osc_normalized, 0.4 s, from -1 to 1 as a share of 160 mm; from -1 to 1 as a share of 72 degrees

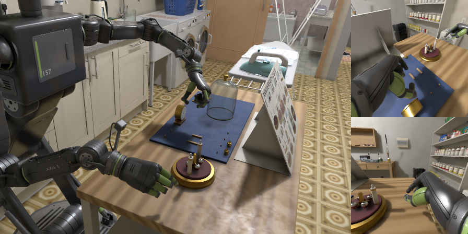R 589 -128 77, 58 50 -64, 82 -35 46, 0, tips 15 37 124, 16 57 126, 6 44 75, -10 40 66, -21 39 59. L 495 254 116, -11 -50 -86, -94 32 -6, 26, tips 16 -18 108, 16 -74 107, 7 -43 74, -10 -40 66, -21 -39 59. Base. Camera 814 -677 596, -34 81 -47, 91 41 6

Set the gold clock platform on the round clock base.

[0.000, 0.000, 0.000, 0.000, 0.000, 0.000, 0.99, 0.000, 0.000, 0.000, 0.000, 0.000, 0.000, 0.000, 0.000, 0.000, 0.000, 0.000, 0.000, 0.000, 0.000, 0.000, -0.247, 0.533, -0.070, 0.151, -0.041, -0.037, 0.46, 0.001, -0.001, -0.008, 0.000, -0.011, 0.008, 0.001, -0.003, 0.000, -0.002, -0.001, 0.003, 0.000, 0.002, 0.008, 0.000, 0.000, 0.000]
